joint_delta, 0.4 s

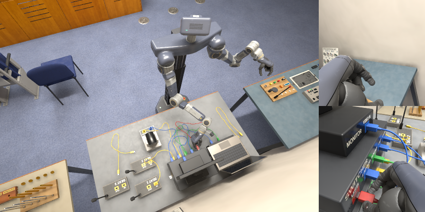R joints -10 44 -24 47 -32 -81 132, 669 -158 126, 55 0 -83, 2 -100 1, 4, tips 15 33 124, 16 60 125, 7 45 63, -10 43 56, -22 42 51. L joints 74 59 -26 121 36 -105 40, 411 469 477, 47 2 -88, -60 -72 -34, 17, tips 15 -24 124, 16 -69 125, 6 -44 74, -10 -40 66, -21 -39 59. Torso joints 710. Base. Camera 793 -548 1477, -40 16 -90, 38 93 0

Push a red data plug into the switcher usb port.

R487530503446504520514496t505532486i507468484m500500499r500500500l501500500 L498500497496497503500501t500500500i500500500m500500500r500500500l500499500 B500500500
